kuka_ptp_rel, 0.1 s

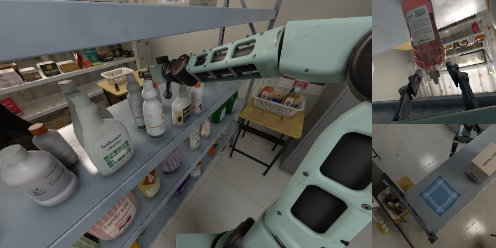R joints 54 22 88 112 22 -7 -44, 607 298 1329, 76 59 -27, -61 79 0, 68. Torso joints 391. Base. Head 0 40. Camera 5 136 1536, 76 0 -65, 0 -100 0

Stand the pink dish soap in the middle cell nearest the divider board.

PTP_REL {A1 -0.09, A2 0.01, A3 -0.06, A4 0.03, A5 -0.01, A6 -0.07, A7 0.00}
